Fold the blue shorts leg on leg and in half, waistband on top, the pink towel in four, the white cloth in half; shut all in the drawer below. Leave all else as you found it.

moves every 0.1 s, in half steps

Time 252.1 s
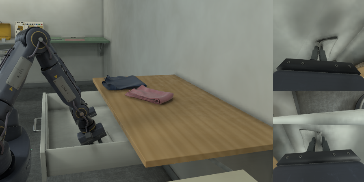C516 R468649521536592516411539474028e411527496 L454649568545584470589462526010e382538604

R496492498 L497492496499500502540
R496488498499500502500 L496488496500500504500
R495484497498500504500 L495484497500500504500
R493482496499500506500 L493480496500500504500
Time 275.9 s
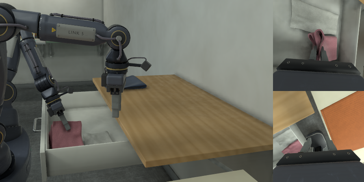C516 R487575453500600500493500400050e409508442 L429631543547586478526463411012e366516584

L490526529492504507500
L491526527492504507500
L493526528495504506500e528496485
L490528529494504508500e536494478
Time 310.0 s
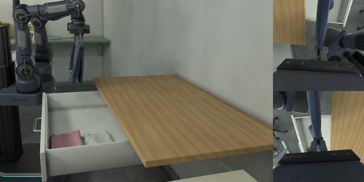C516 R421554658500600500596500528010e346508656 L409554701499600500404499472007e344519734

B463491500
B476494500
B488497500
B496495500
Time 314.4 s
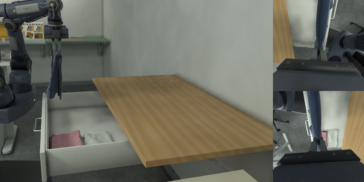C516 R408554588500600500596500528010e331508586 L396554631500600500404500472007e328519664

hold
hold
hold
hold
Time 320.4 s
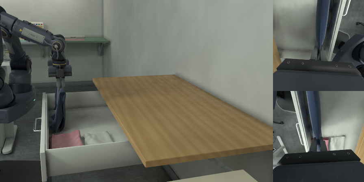C516 R411600589501600501596499528010e338510586 L399600632501600500404501472007e323527653

R532506512 L532506512
R532506512500500496500 L532506512502500496500e529504501
R532508512 L531508513e529504501
R532508512502500496500 L532508512500500496500
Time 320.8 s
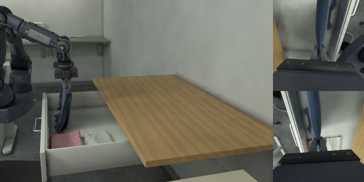C516 R419602591503600501596497528010e344511588 L406602634503600501404503472007e329528653

R532508512 L532510512
R530510511500500496500 L530510511500500496500
R528512512501500494500 L530512513501500494500
R528512512501500494500 L528514512501500494500
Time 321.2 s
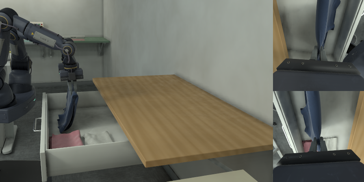C516 R426605593507600502596493528010e350513589 L413605636506600502404507472007e334530652

R529514510501498494500 L528516512501500494500
R529518510501500494500 L529518510503500495500
R527520509501500494500e525510513 L527518509504500493500
R526520511501500494500 L526520511502500492500
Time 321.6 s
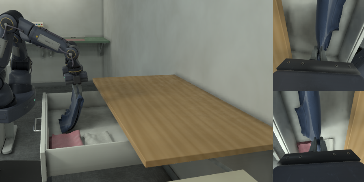C516 R432610595511599503595489528010e355515591 L420609638511599504405511472007e338533650

R526520511501500494500 L526522511501500494500
R522520509503500495500 L522522509501500494500
R519518507503500495500 L517520506
R511514505 L511514505500500496500
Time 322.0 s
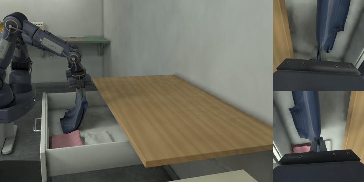C516 R437614597514599505595485528008e360517592 L424614639514599504405514472007e341536649

R507508504499500497500 L508508506
R503502504 L503504504
R501500503501500498497 L501500503
L499498502501500498500
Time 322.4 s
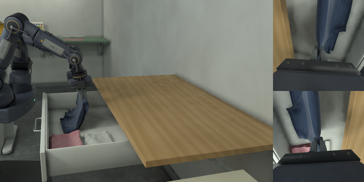C516 R438615597515599505595484528008e361518592 L426615640515599504405515472007e342537648

hold
hold
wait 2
R501500503 L501500503
R503504504 L504504504501500498500
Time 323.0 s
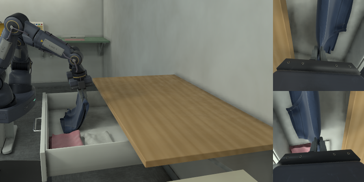C516 R439616597515599505595484528007e361518592 L426616640515599504405516472007e342537648

R509510504500500496500 L509510504500500496500
R511514505501500494500 L511514505501500494500
R513516506501500494500 L513518506501500494500
R515518505501500494500 L514520507502500492500
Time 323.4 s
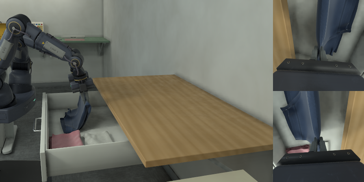C516 R441619598519598505594480527007e363519592 L429620641519598505406520473007e343539647

R517520506501500494500 L516520508502500492500
R516520508502500492500 L517520506504500493497
R516520508502500492500 L517522506503498495500
R515522505503500495500 L514522507501500494500
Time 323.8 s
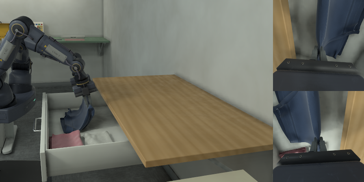C516 R445625599524597507593475527007e367522592 L433625642523597507407524473007e345542645

R515522505503500495500 L514522507502500492500
R514520507502500492500 L514522507502500492500
R514520507502500492500 L514522507502500492500
R515520505502500492500 L514520507502500492500
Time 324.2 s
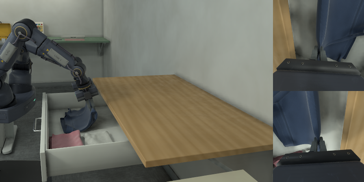C516 R449630600528595509592470526007e370524592 L436630643528596508408530473007e346546644

R515522505502500492500 L515522505502500492500
R514522507502500492500 L514522507503500490500
R514522507503500490500 L514522507503500490500
R513522506503500490500 L514522507503500490500e509514496
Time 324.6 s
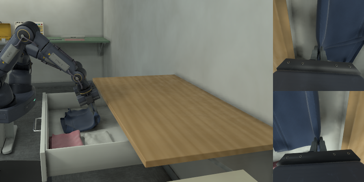C516 R452635601534593510590464526007e373527591 L440635644534593510410536474007e347549642

R513522504503500490500 L514522507503500490500e509514496
R513520504503500490500 L513522506503500490500e506520492
R513522506503498490500 L513524506503500490500e503524490
R513522506503500490500 L513522506503500490500
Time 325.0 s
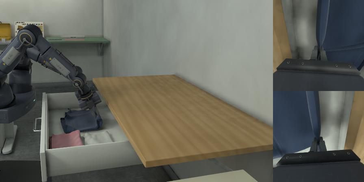C516 R456640602540591512587458526007e376531589 L443640645540591512413542475007e348553641

R511520505502500492500 L511520505502500492500
R509516504502500492500 L509516504502500492500
R507512504501500494500 L507512504501500494500
R505508503500500496500 L504508502500500496500
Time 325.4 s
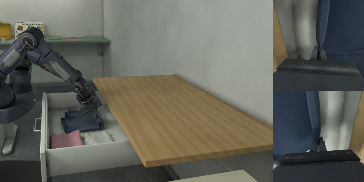C516 R458644603544589513585454525007e379534588 L445644645544589513415546475007e349557639

L501504503
L499500502501500498500
hold
hold
hold
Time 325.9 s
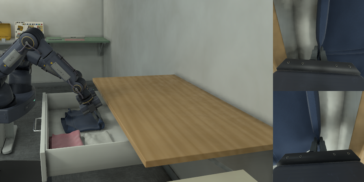C516 R458644603545588513585453525007e379534588 L445645646545588513415547475007e349557639

R499498502501500498538 L499498502501500498538
R501498503 L501498503
R501496503500500496500 L501496503500500496500
R503494504501500494500 L503496504501500494500
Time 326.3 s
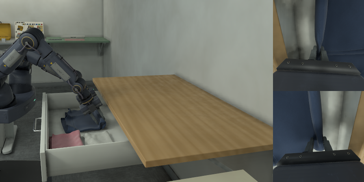C516 R459644603547587514584451525039e379534588 L446644646547587514416548475020e348558638

R503494504501500494500 L504494502501500494500
R504494502503500495500 L503494504501500494500
R504494502503500495500 L504494504501500494500
R504494502501500494500 L503494504503500495500
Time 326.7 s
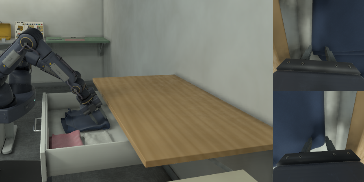C516 R460643603550585515582447524045e378535586 L447643646550585515418552476045e347558638

R503494504501500494500 L504494502503500495500
R503494504501500494500 L504494502501500494500
hold
R501496503501500498500 L501496503502500496500
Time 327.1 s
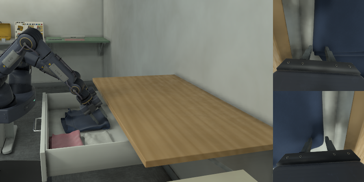C516 R460643603553583515580445524045e378535585 L448643646553583515420555476045e346560637

R501496503501500498500
hold
hold
R495490502 L496492500
R489480499 L489482499499500502500
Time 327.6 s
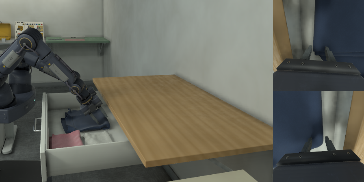C516 R461642603554583516580444523045e378534584 L448642646554583516420556477045e345560636

R483470498499500502500 L482470496
R479462496 L478462496499500502500
R476454495499500502500 L476456495499500502500
R472448493498500504500 L473450496498500504500
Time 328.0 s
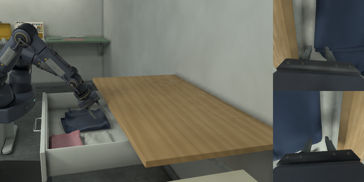C516 R457634602553583515580445523045e372529584 L444635645552584516420555477045e340555636

R470450494497500505500 L471448495497500505500
R469452491499500506500 L470448496497500505500e479462512
R466450487499500506500 L470448498498500508500e479462514
R465448485498500508500 L467448499497500510500e481464515
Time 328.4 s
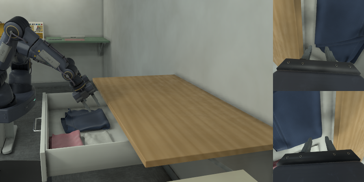C516 R450624600549586515582448524045e363521584 L438624644549586514417551476045e335547639

R464450482498500508500 L467450504497500510500e482466518
R466452479496500507500e458476504 L468450506497500510500e484466519
R465454476496500509500 L467452508497500510500e483466521
R466456474497500510500 L467454508497500510500
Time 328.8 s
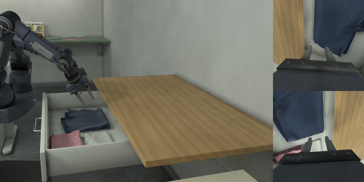C516 R443614595544589513585454525045e353516585 L431613644542590512414544475045e331539643

R463462471498500508500 L467454508497500510500
R462468470498500508500 L466454510497498510500
R464474469498500508500 L468456515497498510500
R467476468497500505500 L469458518496496509500
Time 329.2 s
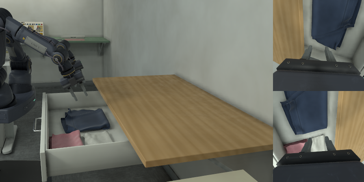C516 R435607588538592511588460526045e345513582 L424603646535593510411537473045e327533647

R466478465497500505500 L467460521496496509500
R464480460497500505500 L464460527496496509500
R465482458500500504500 L467462530496496509500
R466484456499500506500 L467464535497494510500
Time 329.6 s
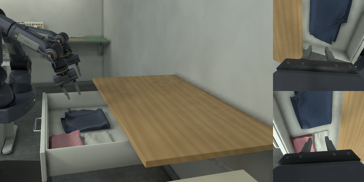C516 R428603579535593511589463526045e338512581 L417595651529595508410530470045e323527653

R466484452497500505500 L465464538498494508500e481484515
R467486450497500505500 L464464540496496507500e479488512
R469490451 L467468539496496507500
R471494459498500504500 L471474535496496507500
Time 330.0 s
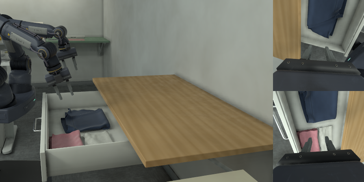C516 R421600568532594509591467526045e334511579 L410588659523597506409524466045e318523657

R478496469498500504500 L479482530497498505500
R485498477 L485486521498498504500
R492498489499500502500 L492492512
hold
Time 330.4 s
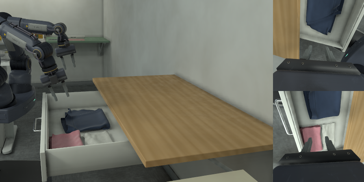C516 R418600563530595509591469527045e332511579 L407585664520598505409521464045e317521660

L496500503
hold
R497498501500500500493
R488500492
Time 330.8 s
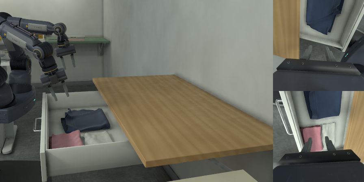C516 R418600563530595509591469527043e332511579 L407585664520598506409521464045e317521660

R475502483500500500493
R461504471500500500493
R452506462
R445512457
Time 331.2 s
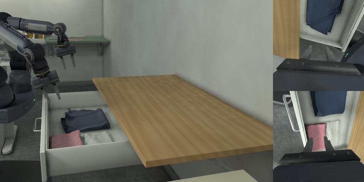C516 R409601556530595509591469527031e328510579 L407585664520598506409521464045e317521659

R441516453
R442520455500500500493
R448522461
R455526469500500500493
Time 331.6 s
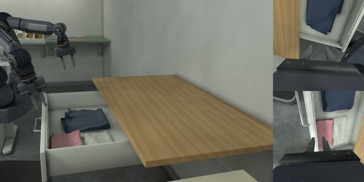C516 R398606546530595509591469527018e325510578 L407585664520598506409521464045e317521659

R464528473
R470532479498500499493
R473536482499500497500
R476544486501500498496
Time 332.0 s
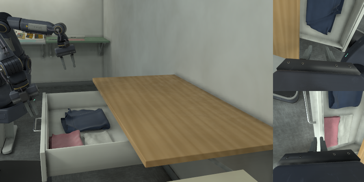C516 R392614541531595509591468527004e326511577 L407585664520598506409521464045e317521660

R479550487501500498500
R485548490499500497497
R487542494e516512477
R493540496501500498500e503516468
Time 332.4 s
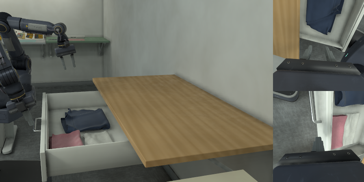C516 R389625539532594510590467527000e331513573 L407585664520598505409521464045e317521660

R496540498501500498500e497520461
R501538503499500497500e500520464
R506538505e505520467
R511534505501500498500e508522470
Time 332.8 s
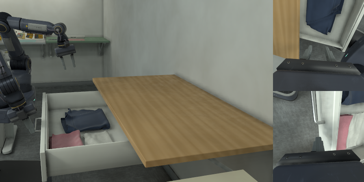C516 R390634539533594510590465527000e331517565 L407585664520598505409521464045e317521659

R513528504e509520473
R513522506e507516477
R508514506499500497500e504512484
R504508504e501508489
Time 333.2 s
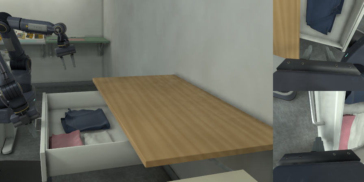C516 R393638540534593510590464527000e332521561 L407585664520598506409521464045e317521660

R501502503
hold
hold
R502500501
R505500503501500498500
